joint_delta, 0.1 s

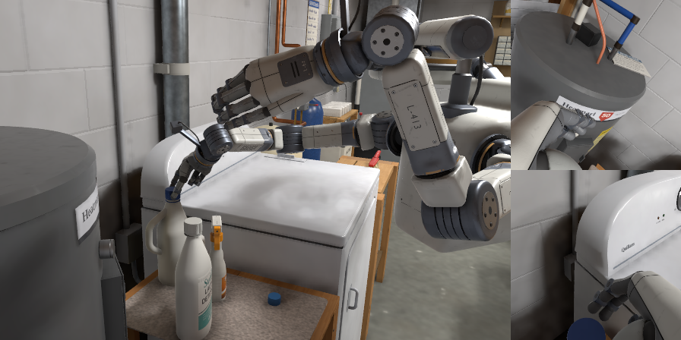R joints 70 49 -63 79 29 -101 132, 565 -404 272, 48 -11 -87, -24 -97 -2, 55, tips 15 10 124, 24 80 125, 6 80 125, -10 41 62, -22 40 56. L joints 84 23 -15 74 73 -94 63, 535 87 587, -6 -89 -45, -99 0 13, 96, tips 15 12 123, 21 -106 124, 4 -106 125, -13 -107 122, -28 -104 102. Torso joints 615. Camera 776 693 664, -36 -89 -29, -93 37 3

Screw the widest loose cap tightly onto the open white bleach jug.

R463594520591540629392498t500501501i500500500m500500500r500500501l500500502 L499500500501500500500500
